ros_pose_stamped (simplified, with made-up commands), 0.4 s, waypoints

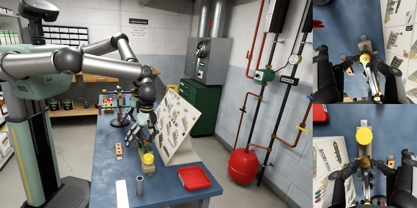R 689 -124 120, 1 0 -100, -86 -51 -1, 20, tips 0 -20 144, 23 90 139, 0 18 145, -23 90 139. L 589 57 121, -1 1 -100, 99 17 -1, 21, tips 0 21 144, 23 -91 139, 0 -18 146, -23 -90 139. Base. Camera 881 -813 564, -20 92 -35, 97 23 5
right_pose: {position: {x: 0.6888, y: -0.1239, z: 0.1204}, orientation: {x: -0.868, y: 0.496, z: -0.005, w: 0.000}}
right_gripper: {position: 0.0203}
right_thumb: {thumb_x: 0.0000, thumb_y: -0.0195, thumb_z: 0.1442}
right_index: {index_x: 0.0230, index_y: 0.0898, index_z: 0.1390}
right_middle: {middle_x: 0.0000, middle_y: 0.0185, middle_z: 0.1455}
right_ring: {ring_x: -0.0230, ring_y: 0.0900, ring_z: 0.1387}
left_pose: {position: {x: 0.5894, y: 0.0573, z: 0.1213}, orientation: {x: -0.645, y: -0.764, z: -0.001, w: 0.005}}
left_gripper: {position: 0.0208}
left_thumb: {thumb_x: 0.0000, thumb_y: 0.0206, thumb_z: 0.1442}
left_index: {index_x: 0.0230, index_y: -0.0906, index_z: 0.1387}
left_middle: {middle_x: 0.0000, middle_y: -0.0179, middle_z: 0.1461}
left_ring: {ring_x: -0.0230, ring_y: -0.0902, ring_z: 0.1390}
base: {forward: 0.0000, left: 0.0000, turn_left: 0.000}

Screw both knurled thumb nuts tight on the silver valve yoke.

right_pose: {position: {x: 0.6888, y: -0.1235, z: 0.1207}, orientation: {x: -0.599, y: 0.801, z: -0.003, w: 0.001}}
right_gripper: {position: 0.0054}
right_thumb: {thumb_x: 0.0000, thumb_y: -0.0067, thumb_z: 0.1394}
right_index: {index_x: 0.0230, index_y: 0.0812, index_z: 0.1439}
right_middle: {middle_x: 0.0000, middle_y: -0.0005, middle_z: 0.1385}
right_ring: {ring_x: -0.0230, ring_y: 0.0793, ring_z: 0.1447}
left_pose: {position: {x: 0.5898, y: 0.0573, z: 0.1215}, orientation: {x: -0.737, y: -0.675, z: -0.001, w: 0.006}}
left_gripper: {position: 0.0057}
left_thumb: {thumb_x: 0.0000, thumb_y: 0.0094, thumb_z: 0.1402}
left_index: {index_x: 0.0230, index_y: -0.0823, index_z: 0.1430}
left_middle: {middle_x: 0.0000, middle_y: -0.0010, middle_z: 0.1391}
left_ring: {ring_x: -0.0230, ring_y: -0.0837, ring_z: 0.1429}
